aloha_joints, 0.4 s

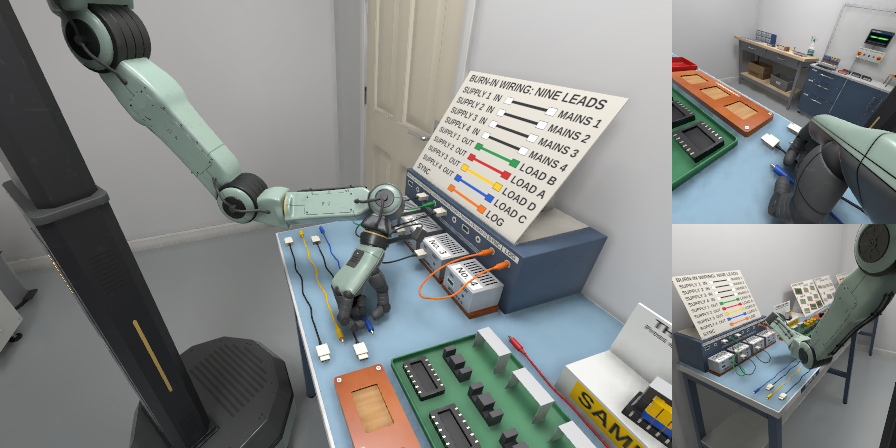R joints 64 28 71 -42 -109 130, 181 -569 7, -12 -34 -93, -95 31 0, 10, tips 22 35 128, 24 76 130, 8 52 89, -13 48 79. Torso joints 671. Base. Camera -209 -826 547, 64 55 -53, 63 -77 -4
[1.115, 0.494, 1.239, -0.738, -1.909, 2.278, 0.08, 0.022, 0.035, 0.128, 0.024, 0.076, 0.130, 0.008, 0.052, 0.089, -0.013, 0.048, 0.079, 0.671, 0.000, 0.000, 0.000]

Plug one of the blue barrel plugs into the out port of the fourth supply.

[1.118, 0.494, 1.210, -0.731, -1.886, 2.298, 0.09, 0.022, 0.035, 0.129, 0.024, 0.078, 0.131, 0.007, 0.053, 0.089, -0.013, 0.048, 0.080, 0.671, 0.000, 0.000, 0.000]
